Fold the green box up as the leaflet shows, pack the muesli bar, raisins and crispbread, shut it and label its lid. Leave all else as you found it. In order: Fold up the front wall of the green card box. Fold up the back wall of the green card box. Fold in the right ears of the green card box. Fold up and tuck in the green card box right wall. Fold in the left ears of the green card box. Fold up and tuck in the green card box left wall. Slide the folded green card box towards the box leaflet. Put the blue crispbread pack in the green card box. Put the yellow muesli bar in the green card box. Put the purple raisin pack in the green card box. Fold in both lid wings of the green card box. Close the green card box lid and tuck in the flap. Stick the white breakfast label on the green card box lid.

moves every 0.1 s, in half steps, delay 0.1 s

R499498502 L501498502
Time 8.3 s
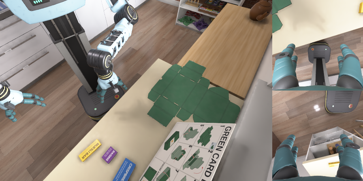C558 R370640310500600500583500556112t519434631i519566631m481566631r481434631e303563339 L467642332500600500417500445112t519566631i519434631m481434631r481566631e487592406

B502503505
B505512519
R503498503 L503500503 B510524536
B514534551
B516540561
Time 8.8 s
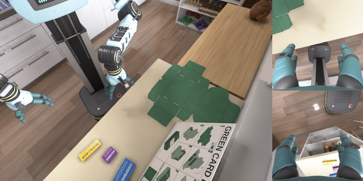C558 R390640310500600500577500563112t519434631i519566631m481566631r481434631e321564332 L485641342500600500423501437112t519566631i519434631m481434631r481566631e498592418

B517542564
B516540560
B513533551
B509524537
B505512520
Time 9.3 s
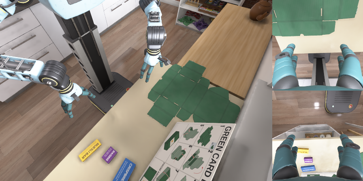C558 R434639317499600500564500577112t519434631i519566631m481566631r481434631e357563325 L520642366499600500436500423112t519566631i519434631m481434631r481566631e515592441

hold
hold
hold
hold
hold
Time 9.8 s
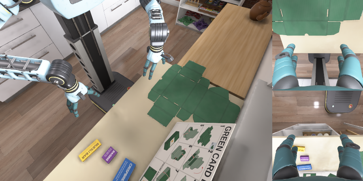C558 R436640317500600500562500578112t519434631i519566631m481566631r481434631e364563324 L522641368500600500438500422112t519566631i519434631m481434631r481566631e518592445

hold
hold
hold
hold
hold
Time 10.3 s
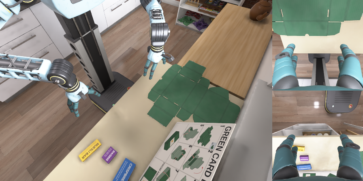C558 R437640317500600500562500579112t519434631i519566631m481566631r481434631e364563324 L522641369500600500438500422112t519566631i519434631m481434631r481566631e518592445

hold
E503502
E521513
E547531
E568544
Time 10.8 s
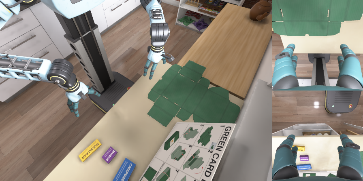C558 R437640317500600500562500579112t519434631i519566631m481566631r481434631e364563324 L522641369500600500438500422112t519566631i519434631m481434631r481566631e518592445

E568545
E548531
hold
hold
hold
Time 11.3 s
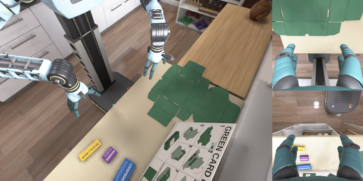C558 R437640317500600500562500579112t519434631i519566631m481566631r481434631e364563324 L522641369500600500438500422112t519566631i519434631m481434631r481566631e518592445

hold
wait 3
L501500502499504498500
L508500497498514497500
L517502492494528492500
L527506486491542489500e518484504
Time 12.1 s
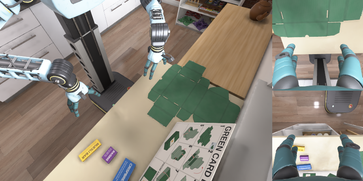C558 R437640317500600500562500579112t519434631i519566631m481566631r481434631e364563324 L524642368502600499432500427112t519566631i519434631m481434631r481566631e519591445

L538508483488558484500e526478507
L549508479487574480500e532472508
L559508478489588473500e534468511
L571508480490600467500e538462513
L582504481492608461500e541456516
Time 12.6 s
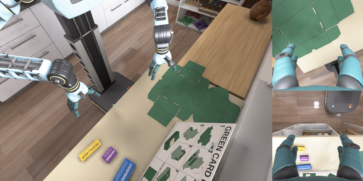C558 R437640317500600500562500579112t519434631i519566631m481566631r481434631e364563324 L535644362515598486403511477112t519566631i519434631m481434631r481566631e526585447

L593502485494616454500e542452521
L602498491499620447500e541450526
L610492500505622442500e540448527
L613486508510622436500e538446529
L615480516514618433500e535446531
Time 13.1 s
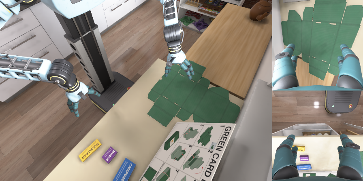C558 R437640317500600500562500579112t519434631i519566631m481566631r481434631e364563324 L559643360530589465435546561112t519566631i519434631m481434631r481566631e535573452

L615474523517612431500e530448535
L612470532518604430500e527450535
L607466538520596428500e523452535
L599462541519586431500e519456534
L586462541520576435500
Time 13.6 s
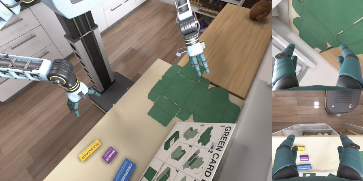C558 R437640317500600500562500579112t519434631i519566631m481566631r481434631e364563324 L582637365540577449518548586112t519566631i519434631m481434631r481566631e540564459

L573464541518564442500
L561468538517552451500
L548474531515540460500
L534480524510528471500
L521486517506516482500
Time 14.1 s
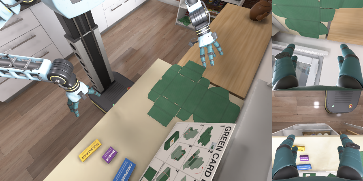C558 R437640317500600500562500579112t519434631i519566631m481566631r481434631e364563324 L597630372544567440568519571112t519566631i519434631m481434631r481566631e543556465

hold
L500496503500502497500
hold
hold
hold
hold
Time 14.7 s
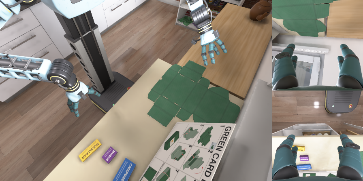C558 R437640317500600500562500579112t519434631i519566631m481566631r481434631e364563324 L599629374544566439572514568112t519566631i519434631m481434631r481566631e543555466

hold
L498498504
hold
hold
L497498502
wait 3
R503502498499500498500
R516508488498504491500e507510499
R533516474495506484500e512516499
R555526459493510475500e518522496
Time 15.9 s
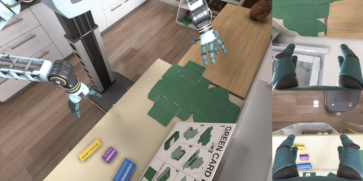C558 R440641315504600499563498577112t519434631i519566631m481566631r481434631e365564324 L599629374544566439572514568112t519566631i519434631m481434631r481566631e543555467

R576534450492514468500e526532495
R595540446490516462500e538540493
R616542444489516457500e554546491
R635538445487514454500e568544487
R653530445484508451500e586540483
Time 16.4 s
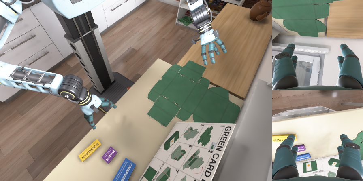C558 R463650303531595491569484570112t519434631i519566631m481566631r481434631e375574322 L599629374544566439572514568112t519566631i519434631m481434631r481566631e543555467

R669516453480502452500e604530479
R686504478481496456500e626524479
R704494517486492466500e651514485
R717480558489490473500e674502495
R717458578487488480500e684480507
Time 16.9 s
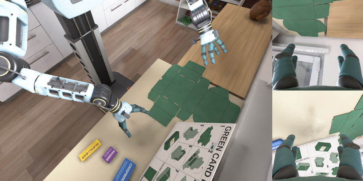C558 R506652300557580483561472574112t519434631i519566631m481566631r481434631e404579318 L599629374544566439572514568112t519566631i519434631m481434631r481566631e543555467

R702436578480486485500e677460518
R676420562474486487500e659444527
R646412546470488488500e634438531
R616412531470490488500e606438534
R585424520476492489500e579450529
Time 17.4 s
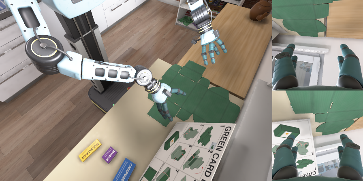C558 R545636313567570475551481584112t519434631i519566631m481566631r481434631e437567324 L599629374544566439572514568112t519566631i519434631m481434631r481566631e543555467

R554444511484496492500e549466523
R524470504492498496500e526484513
R507488502
hold
hold
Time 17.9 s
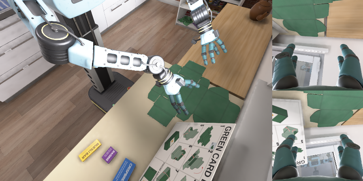C558 R552629314570566472548486586112t519434631i519566631m481566631r481434631e443563326 L599629374544566439572514568112t519566631i519434631m481434631r481566631e543555467

hold
hold
hold
R493498501
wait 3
R497498502
hold
hold
R496504501e502508503 L496504501e499510496
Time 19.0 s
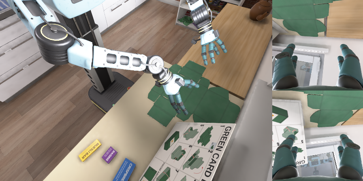C558 R552629314570566472548486586112t519434631i519566631m481566631r481434631e442563326 L599629374544566439572514568112t519566631i519434631m481434631r481566631e543555467

R496518501e502520503 L496518501e499524496
R497536500e504536505 L496536501e499538496
R498552501e505550506 L496552501e499552493
R497556500e505556506 L497558500e499556493
R497552500e504554505 L497552500e499554493
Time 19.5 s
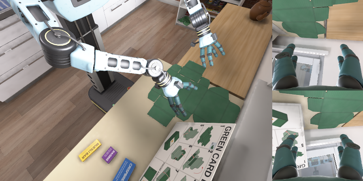C558 R552635314570566472548486586112t519434631i519566631m481566631r481434631e443568326 L599635374544566439572514568112t519566631i519434631m481434631r481566631e543561467

R497548500e502550503 L496548501e499550496
R496548501e504550502 L496546501e499550496
R497548502e502552503 L497550502e499552496
R497546502e502550503 L497548502e499550496
R498544501e502548503 L496544501e499546496
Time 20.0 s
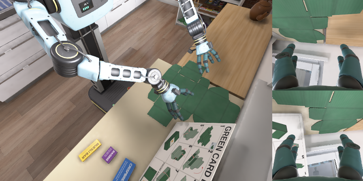C558 R552648314570566472548486586112t519434631i519566631m481566631r481434631e443582326 L599648374544566439572514568112t519566631i519434631m481434631r481566631e543575467

R497534500e502542499 L496532501e502540499
R497518500 L497518500
hold
L496500501
hold
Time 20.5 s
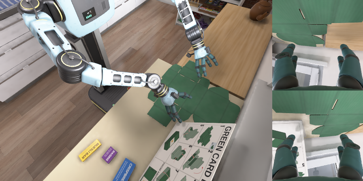C558 R552653314570566472548486586112t519434631i519566631m481566631r481434631e442587326 L599654374544566439572514568112t519566631i519434631m481434631r481566631e543580467

hold
hold
R498506501t500504500i500496500m500496500r500504500 L498506501t500495500i500505500m500505500r500495500
R498512501t500511500i500489500m500489500r500511500 L498512501t500489500i500511500m500511500r500489500
R500516500t500503501i500496501m500496501r500504501 L500516500t500497501i500504502m500504502r500496502
R502516499t500503501i500494502m500494502r500506502 L499516498t500497501i500507502m500507502r500493502
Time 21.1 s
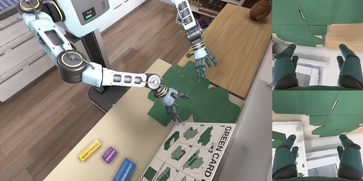C558 R552655314570566472548486586103t519441632i519560632m481560632r481440632e443588327 L599655374544566439572514568102t519559631i519440631m481440631r481560631e543581466

R502516499t500508499i500493499m500493499r500507499 L499516498t500492499i500508499m500508499r500492499
R500518500i500491499m500491499r500509499 L500516500499500498500
R500518500499500498500t500509499i500492499m500492499r500508499 L500516500t500491499i500507498m500507498r500493498
R500516500t500511500i500491499m500491499r500509499 L500516500t500489500i500509499m500509499r500491499
R500516500t500512500i500489499m500489499r500511499 L500514497t500488500i500511500m500511500r500489500
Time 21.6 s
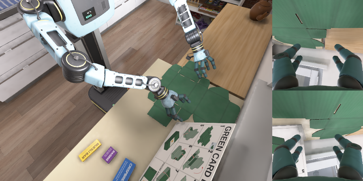C558 R553659314570565471548486586084t519450631i519550632m481550632r481450632e444591329 L600659374544565439573514567083t519549631i519450631m481450631r481550631e542584465

R500516500t500512500i500489500m500489500r500511500 L499516498t500488500i500512500m500512500r500488500
R500516500t500511500i500488500m500488500r500512500 L500516500t500488500i500512500m500512500r500488500
R500516500t500512500i500488500m500488500r500512500 L500516500t500488500i500512500m500512500r500488500
R500520500t500507500i500488500m500488500r500512500 L500518500t500495500i500512500m500512500r500488500
R500524500t500505500i500495500m500495500r500505500 L497522500t500496500i500505500m500505500r500495500
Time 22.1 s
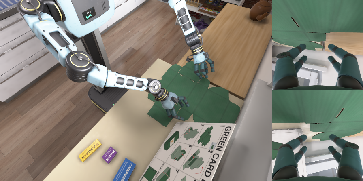C558 R554663314570565471548486587049t519469631i519534631m481534631r481466631e446594332 L601663373544565438573514567048t519531631i519466631m481466631r481534631e541586462

R499526498t500501500i500499500m500499500r500501500 L497526500i500501500m500501500r500499500
R497524500t500505499i500495499m500495499r500505499 L497524500t500494499i500505499m500505499r500495499
R496520501t500501500i500499500m500499500r500501500 L496522501t500499500i500501500m500501500r500499500
R496518501t500504499i500494499m500494499r500506499 L496518501t500497499i500507499m500507499r500493499
Rt500498500i500499500m500499500r500501500 L496510501t500502500i500500501m500500501r500500501
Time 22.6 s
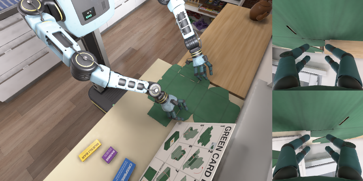C558 R554669313570565471548486586039t519473631i519528631m481528631r481472631e447596335 L601668373544565438573514567038t519526631i519472631m481472631r481528631e540589459

Li500499500m500499500r500501500
Ri500501500m500501500r500499500 Li500498500m500498500r500502500
Lt500502501
Rt500497501
R496502501t501497501 L494502502t501503501
R493502508 L484504502
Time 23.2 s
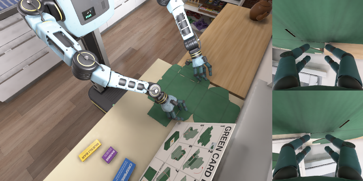C558 R554670313570565471548486587038t518473631i519528631m481528631r481472631e448597336 L601669373545565439573514567038t518527631i519472631m481472631r481528631e539590458

R490502516t501497501 L477502506
R483502521 L473502511
R477504523 L474502515
R472504522 L471502518
R467504523 L467502523
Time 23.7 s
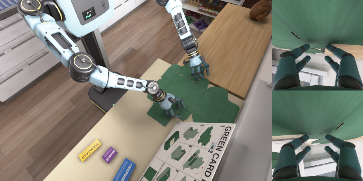C558 R552669317570565471548487587041t518471632i519528631m481528631r481472631e446598333 L597669375545565439573513567041t518529631i519472631m481472631r481528631e539593464

R464504526 L463502527t501500500
R461504531e473502475 L461502531
R458504533 L456504532t501499500
R454504536t502500499 L453504534
R450504537 L450502537
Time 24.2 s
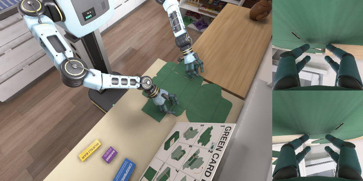C558 R543669324570565471548487587041t518471631i519528631m481528631r481472631e437598327 L588669381545565439573513567040t518528631i519472631m481472631r481528631e538596477

R447504539t502501499 L448502541
R444504542 L445502543
R441504542 L442502543
R438504534 L438504534t501500500
R435504524t500500501 L435504524
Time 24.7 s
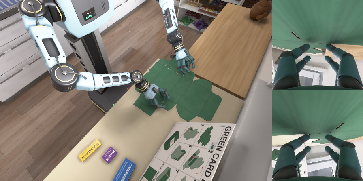C558 R531669332570565471548487587039t519472630i519528631m481528631r481472631e428600322 L576669390545565439573513567039t519528631i519472631m481472631r481528631e535597489

R432504511 L432502508
R430504499t500499501e450492478 L429502497
R431504491 L431500491
R432504485t501497501 L430500486
R434504484 L434502484
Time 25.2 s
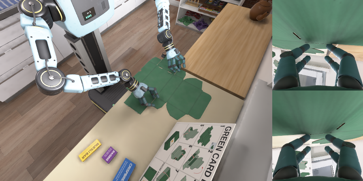C558 R517669333571565471548486587037t519474631i519528631m481528631r481472631e417599318 L562669391545565439572513568046t519535632i519472631m481472631r481528631e533600493

R436504484 L431502483t501492499
R439504487t501495501 L431502483t501488499e497514490
R441504490 L429502484t502478498
R445506495t500494501 L432502488t502470498
R452506497 L434500491t502463498
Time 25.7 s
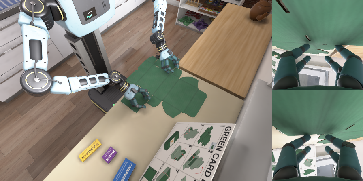C558 R505669331570565471548486587037t519475631i519528631m481528631r481472631e406597315 L553670390547565440573510568068t517557630i519472631m481472631r481528631e532602492

R460504501t501493500 L440500491t502457497
R467504503 L447498491t503451496
Rt501495500 L453496486t503447495
R484504500 Lt503444493
Lt503441491
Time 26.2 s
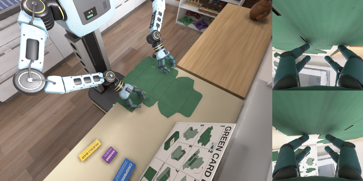C558 R500669332570565471548487587041t518470631i519528631m481528631r481472631e401597315 L549670392548565440573508568071t518559630i519472631m481472631r481528631e531603493

Rt501497501 Lt503440490
hold
L460498481
Rt501498501
hold
hold
Rt502498500
hold
hold
hold
hold
hold
R490506497
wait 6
Rt501498500
hold
hold
Rt501498501
hold
hold
hold
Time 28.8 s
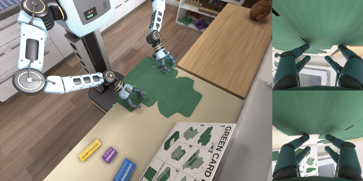C558 R500669332570565471548487587040t519472631i519528631m481528631r481472631e401597315 L549670392548565440574507567071t518559630i519472631m481472631r481528631e531602493

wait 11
Rt501499500
hold
hold
hold
hold
hold
Rt502498500
hold
hold
hold
hold
hold
hold
hold
Rt501498501
hold
hold
hold
hold
hold
hold
hold
hold
L478496495
L496496508
Rt501498500 L513496520
R493504498 L522496521494498512500t502447489
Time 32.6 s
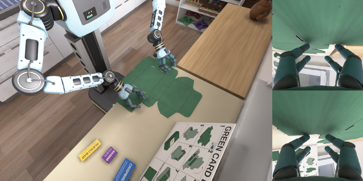C558 R500669331570565471548487587039t519473631i519528631m481528631r481472631e401597315 L551670394547565440574508567059t519548631i519472631m481472631r481528631e531601494

R499494498504500502500 L521496511499498518500t502456489
R507484499506500508500 L516492498507498525500t501463488
R523482500514502517500 L508488484515498534500
R537488504520502525500t499500500 L502484473519500536500
R546494507524500530500t499501500e576464496 L495486468516500533500t499475490
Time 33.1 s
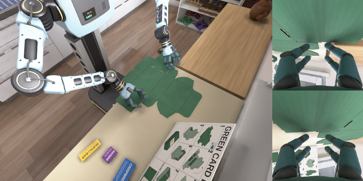C558 R503667332564573475550485585041t519470631i519528631m481528631r481472631e406594314 L558669397536578448571513570036t522525630i519472631m481472631r481528631e535594495

R545496508526500530500 L491492466513500526500t498476491
R532502505520500522500t500501500 L494508482510500515500t499506503
R521510507511500514500t500501500 L498514494505500509500t499517508
R509516505 L498512501t498523508
R500516503501500502500 Lt498516504
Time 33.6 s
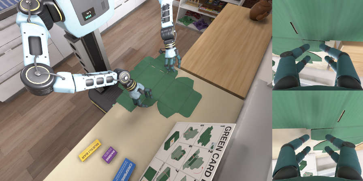C558 R510669333552584485552483583040t519472631i519528631m481528631r481472631e418590314 L557670393526585453569518570026t520515628i519472631m481472631r481528631e537593488

R497512500 Lt499510502
Lt499511502
Lt500511502
Lt500512503
Lt500507502
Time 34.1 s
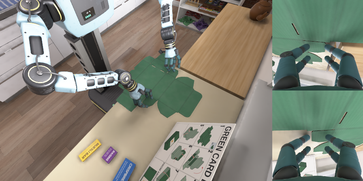C558 R510670333551585485552483584039t518473631i519528631m481528631r481472631e418590315 L557670393526585453569518570037t518526630i519472631m481472631r481528631e537593488

R498506504 L498504501
R494506515502502499500t501499500 L491504505500502500500t501506502
R489506524 L483504508t501506502
R481506518t501499500 L475506504
R474506503t501499501 L469506496
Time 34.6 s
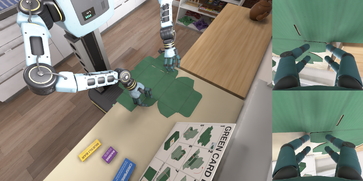C558 R509670336551585485553483583039t518473630i519528631m481528631r481472631e417591315 L555670393526585453570517570041t518530632i519472631m481472631r481528631e537593489

R463506486 L460508485
R457506475t501497501 L453508479498498501500
R459506474500498500500 L451508477t502498500
R467506478t501494501 L460510481t502495500
R478506485 L474510487t502493499
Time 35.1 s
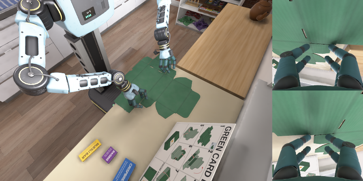C558 R502670332552584486552483584036t518476630i519528631m481528631r481472631e411590313 L547669390527585454569516570047t518535632i519472631m481472631r481528631e537595487

Rt501492502 Lt502492499
L492508496t502492499
Rt501491502 Lt502492500e502498496
Rt501490501 Lt502493500
Rt501490501
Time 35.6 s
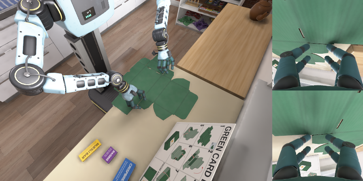C558 R500670331551585486552483584037t519475631i519528631m481528631r481472631e409589313 L546670389527585454569516570040t519529631i519472631m481472631r481528631e537595485

hold
Rt501491501
R496506498t501491502
R498492497t501491502 L495490497497498502500
R500472497501498502500t501493501 L492468499497498505500t501499500i500498500m500498500r500502500
R509466508499488506500t500499500 L481456508490496513500t500501500i500497500m500497500r500503500
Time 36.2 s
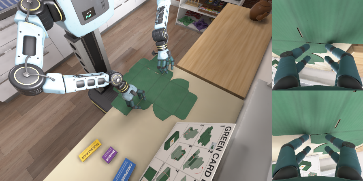C558 R500669331551585486552483584044t519468632i519528631m481528631r481472631e409589313 L545669389526585454569517571037t520525631i519472631m481472631r481528631e537595485

R515470526496476511500t499502499i500499500m500499500r500501500 L459462525484494525500t499503500i500499500m500499500r500501500
R519484544495468517500t499505499e550476502 L443478538479492535500t499507500i500496500m500496500r500504500
R523496548495464519500t499502499i500498500m500498500r500502500e561478506 L438488541477492536500t499504500i500499500m500499500r500501500
R523502548493462521500t500505499i500493499m500493499r500507499 L438492541477492536500t499507500i500495500m500495500r500505500
R522504547493462521500t500505500i500498500m500498500r500502500 L437492540476492537500t499503500i500498500m500498500r500502500
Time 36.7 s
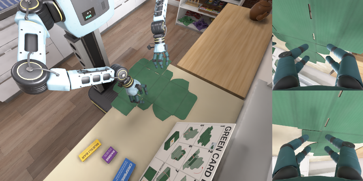C558 R505665339543590494532491594039t518471631i519526631m481526631r481474631e418583313 L533662395510581442557543570047t519532631i519469631m481469631r481531631e534591499

R522504547495462519500t500503500i500496500m500496500r500504500 L434492539477492539500t500506500i500494500m500494500r500506500
R522504547495462519500t500500501i500501501m500501501r500499501 L433492541477492539500t500502500i500497500m500497500r500503500
R523504548495462519500t500501500i500497500m500497500r500503500 L433492541479492537500t500505500i500494500m500494500r500506500
R523504548493464521500t500502500i500501500m500501500r500499500 L435494541479492537500t500502500i500497500m500497500r500503500
R523504548493464521500t500503499i500496499m500496499r500504499 L434494542477492536500t500505500i500494500m500494500r500506500
